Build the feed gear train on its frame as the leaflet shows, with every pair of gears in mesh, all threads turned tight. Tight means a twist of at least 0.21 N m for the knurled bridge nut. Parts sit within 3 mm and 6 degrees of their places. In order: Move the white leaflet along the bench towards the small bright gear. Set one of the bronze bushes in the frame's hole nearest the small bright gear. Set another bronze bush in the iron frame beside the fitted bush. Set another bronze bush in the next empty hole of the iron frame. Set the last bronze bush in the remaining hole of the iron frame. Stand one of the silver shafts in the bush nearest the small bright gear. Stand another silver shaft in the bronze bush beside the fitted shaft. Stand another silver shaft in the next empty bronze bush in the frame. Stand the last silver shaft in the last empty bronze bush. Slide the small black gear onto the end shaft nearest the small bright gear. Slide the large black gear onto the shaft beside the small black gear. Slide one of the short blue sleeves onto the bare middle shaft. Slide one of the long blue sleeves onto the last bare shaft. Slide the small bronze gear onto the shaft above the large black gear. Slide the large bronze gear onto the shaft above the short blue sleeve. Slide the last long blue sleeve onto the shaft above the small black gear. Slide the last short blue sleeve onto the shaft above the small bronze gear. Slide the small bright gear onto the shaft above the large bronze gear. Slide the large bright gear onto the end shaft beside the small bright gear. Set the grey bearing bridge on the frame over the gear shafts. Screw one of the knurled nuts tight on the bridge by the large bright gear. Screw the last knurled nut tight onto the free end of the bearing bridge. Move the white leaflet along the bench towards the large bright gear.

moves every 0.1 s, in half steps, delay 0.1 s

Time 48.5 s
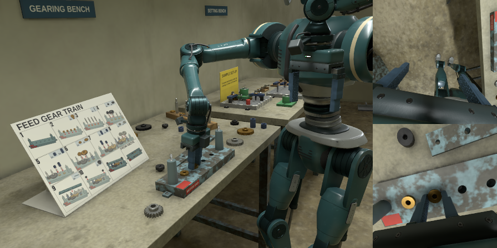C518 R501613484490599507557500582038e504526549 L573547422500600500455500589110e642474399

hold
R500490500
R500472500
R500452511
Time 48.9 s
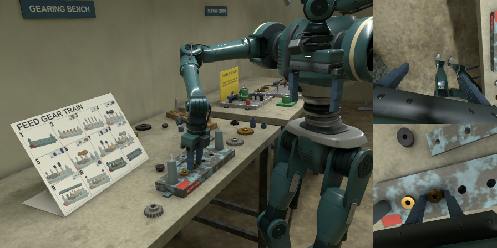C518 R501612484490599507557500582042e504525549 L573547422500600500455500589110e642474399

R497440535500502500500
R495444567500506500504
R492462594500508500500
R494480607500508500500
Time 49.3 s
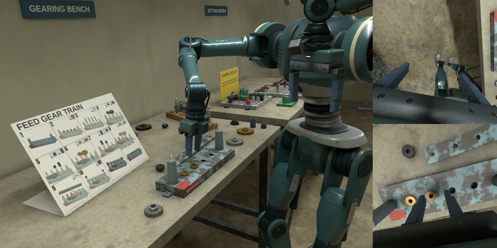C518 R500600497490599507559501580046e503517564 L573547422500600500455500589110e642474399

R493488614500510500500
R492488611501510498500e522484606
R491486613501510498500
R493486609500508500500
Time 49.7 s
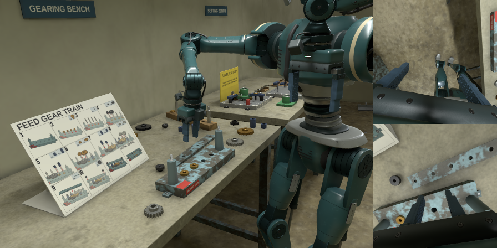C518 R498598518491599507564501577046e507515588 L573547422500600500455500589110e642474400

R493488609502508501500
R492488611503510499500
R492486611501510498500
R492488611500510500500
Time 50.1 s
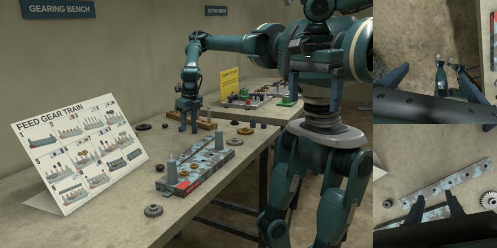C518 R496595542491599508569501572046e519516610 L573547422500600500455500589110e642474400

R492488611502510501500
R492488611502508501500
R490486610500508500500
R492486611501510498500
